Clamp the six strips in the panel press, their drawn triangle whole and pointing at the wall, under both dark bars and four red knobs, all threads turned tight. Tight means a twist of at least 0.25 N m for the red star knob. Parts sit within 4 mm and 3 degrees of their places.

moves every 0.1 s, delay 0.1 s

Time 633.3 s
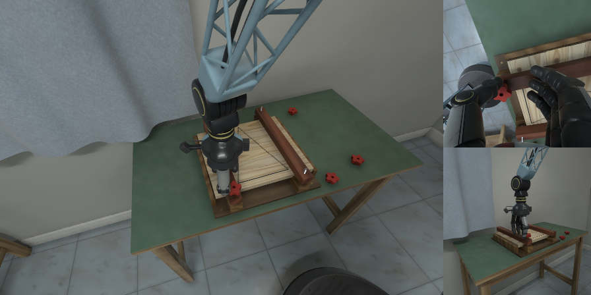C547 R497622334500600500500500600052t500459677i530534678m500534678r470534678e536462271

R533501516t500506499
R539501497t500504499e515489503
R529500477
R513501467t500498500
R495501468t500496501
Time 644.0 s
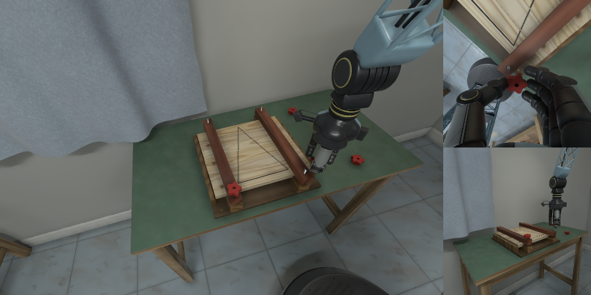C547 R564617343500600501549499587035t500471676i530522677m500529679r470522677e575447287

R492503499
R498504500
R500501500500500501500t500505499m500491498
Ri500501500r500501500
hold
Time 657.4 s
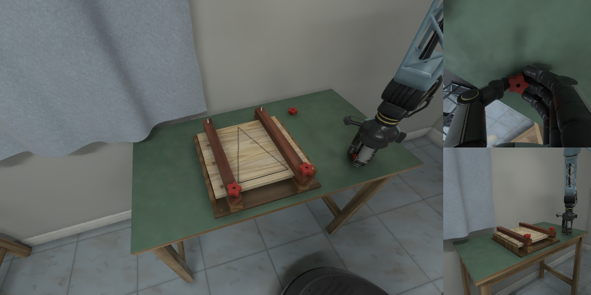C547 R617646367500600500559500581034t500474675i530520676m500531679r470521676e585471330

R500497500t500501500i500503501m500492498r500504501
R500492500t500501500i500503501m500493498
R495484503500499500500i500502500m500493498e488492488
R488477508500497500500t500502499i500502500e479490482
R476472517500494500500i500501500e472490480
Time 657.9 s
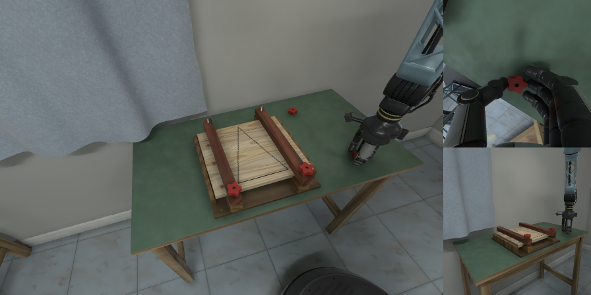C547 R616641367500600500558500581035t500472676i530523677m500530678r470524677e584469328

R464472526500491500500t500504499m500493498e467493480
R456474533500489500500t500506498i500499500m500492498r500499500e465498483
R451476536500488500500t500509498i500497500m500491498r500498500
R450478537500488500500t500510497i500497499m500490498r500497499
R449481537500487500500t500510497i500497499r500497499
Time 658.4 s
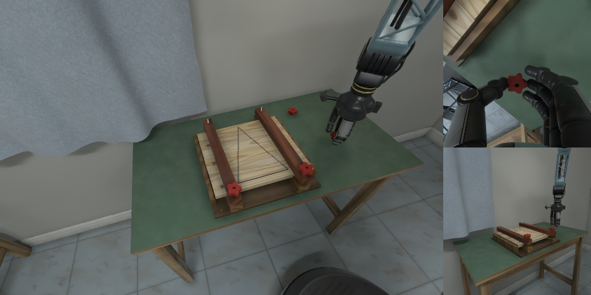C547 R594627382500600500542500591034t500472676i530522677m500530678r470523677e568466317

R448483538500487500500m500489497
R448484538500487500500t500505499i500500501m500489497r500500501
R449484538500487500500
R450486537500487500500t500503500i500501501m500490498r500501501e481514504
R453489535500488501500t500501500i500502501m500493499r500502501e483516506
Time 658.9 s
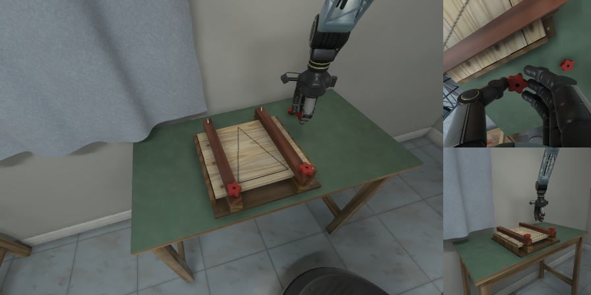C547 R566618400501600500520500598034t500472676i530521677m500530679r470522677e556471315

R455492533501489501500i500502500r500502500
R458494532501490501500
R459495531501490501500
R463498528500490500500i500501500m500494498r500501500
R469503523500492500500
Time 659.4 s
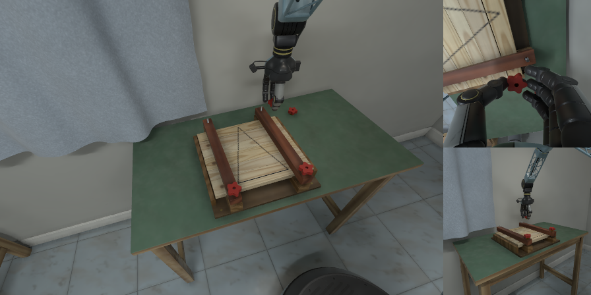C547 R542615416500600500500500600035t500471676i530523678m500529679r470524678e548480319

R479507515501495501500
R490508508t500505499m500493498
R498505502501499501500t500504499
R500502500t500503499m500494499
hold
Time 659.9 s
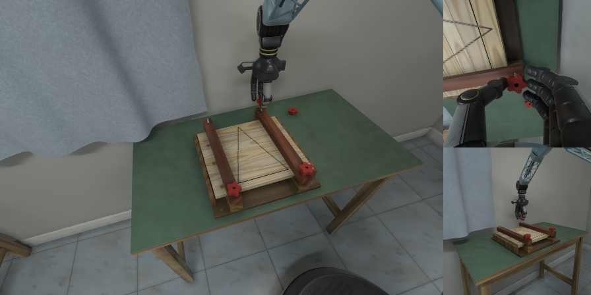C547 R535618421500600500493500600035t500471676i530524678m500529678r470524678e546487324

hold
R500501500
R500502500
R500504499
R500506499
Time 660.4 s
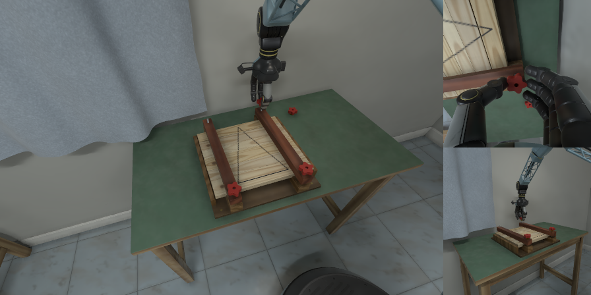C547 R534618421500600500493500600035t500470676i530524678m500529679r470524678e546487324

R500507499
R500508500
R500508500
R500507500500502500500
R500503499500515500500e490506498
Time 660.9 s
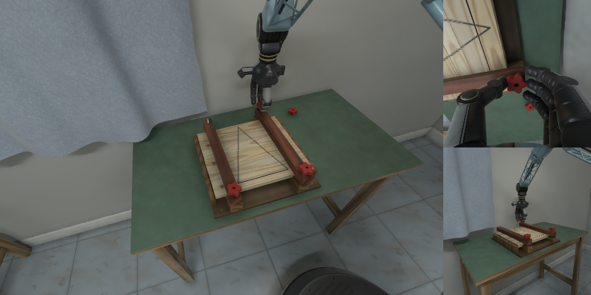C547 R535622421500600500493500600035t500470676i530524678m500529679r470524678e545489325

R500501499500528500500t500505499
R500501500500534500500t500506499i500499500r500499500
R500501500500533500500t500507499m500493498
R500501500500522500500t500507498i500498500r500498500
Rt500508498
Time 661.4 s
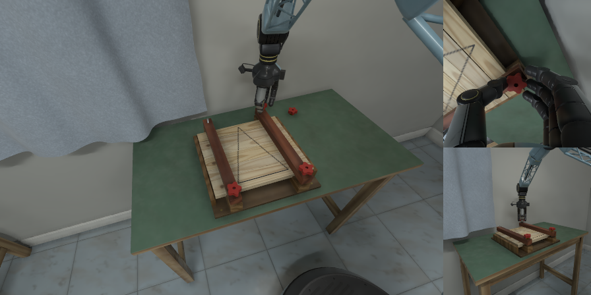C547 R535622421500600500541500591034t500471676i530523678m500528678r470524678e540492323

hold
Rt500506498
Rt500504499m500495499
Rt500501500m500498500
Rt500499500i500501500m500501500r500501500
hold
Rt500499500i500502500m500501500r500502500
Rt500499500i500502500m500501500r500502500
Rt500497500i500504500m500503500r500504500
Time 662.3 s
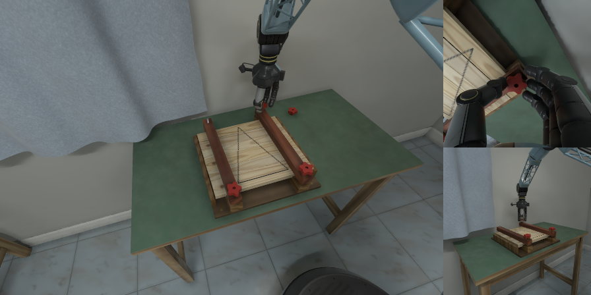C547 R535623421500600500544500590037t500469676i530523678m500530679r470523678e539492322

Rt500493499i500509500m500506499r500509500
Rt500492499i500510500r500509500
Rt500496500m500503500
Rt500499500m500500501r500504500
Rm500499500
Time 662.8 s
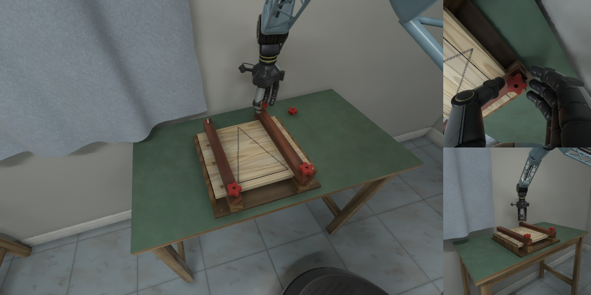C547 R535623421500600500544500590050t500463676i530534678m500536678r470534678e539492322

R500499501
R495498509500498500500
R491497519500496500500
R493498529500494500500
R501499534500493500500
R515500531500493500500t500503499
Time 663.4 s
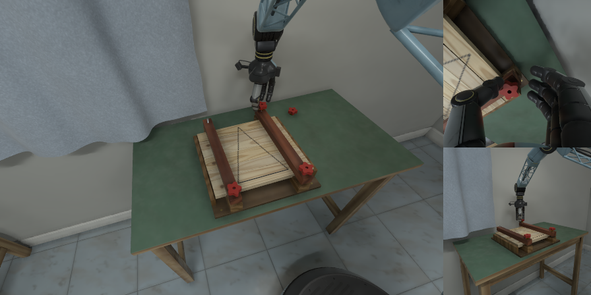C547 R531622427500600500539500592050t500461676i530534678m500534678r470535678e539497326

R529500521500493500500t500505499e515508516
R536500500500492500500t500506499
R533501480501492500500t500503500
R512501468501492500500
R493501466500492500500t500498501
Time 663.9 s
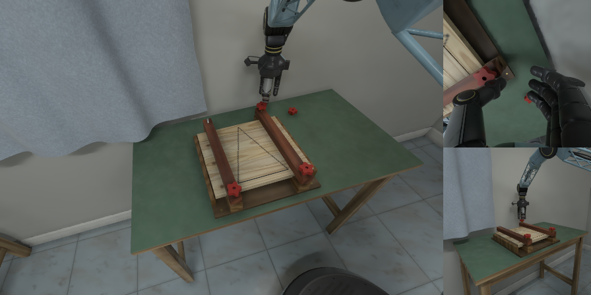C547 R543622434500600500527500596044t500467675i530534678m500534678r470535678e546497332

R476501475500492500500t500496501
R467500487500492500500t500494501
R462500504500492500500t500495501
R466501519500493500500
R484501529500494500500
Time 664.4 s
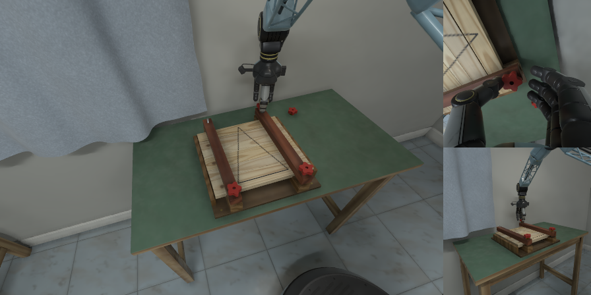C547 R533622424500600500512500599051t500460676i530534678m500534678r470535678e542492326

R502500533500494500500t500503499e506524521
R519500527500493500500t500504499e512516519
R532501515500492500500t500505499
R537501495501492500500t500503499
R528501477501492501500t500499500
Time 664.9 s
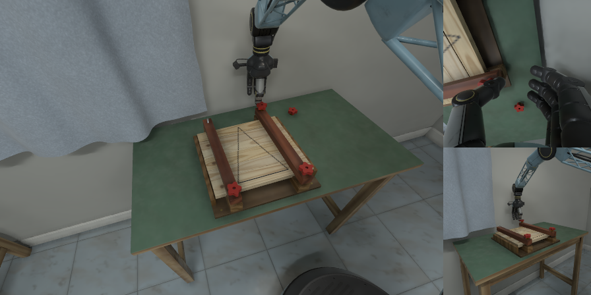C547 R533622437501600499501501600045t500466675i530534678m500534678r470535678e545501334

R506501467500492500500t500498501
R488501467500492500500t500497501
R473501476500492500500t500496501
R464500488500492500500t500496501
R464500506500493499500t500499500
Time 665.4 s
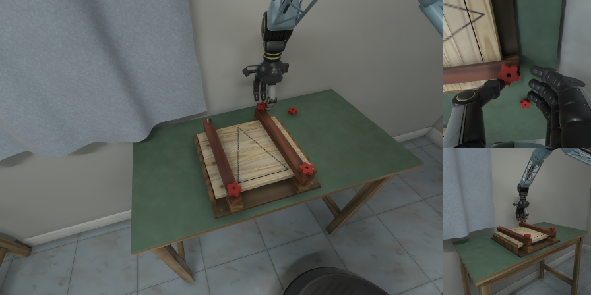C547 R537622424500600500486500599048t500463676i530534678m500534678r470535678e547490327

R472501521500493499500t500501500e490522509
R488501531500493500500t500503500e499525518
R504500534500493501500e509522522
R524500524500493501500t500505499
R536501508500493500500t500505499
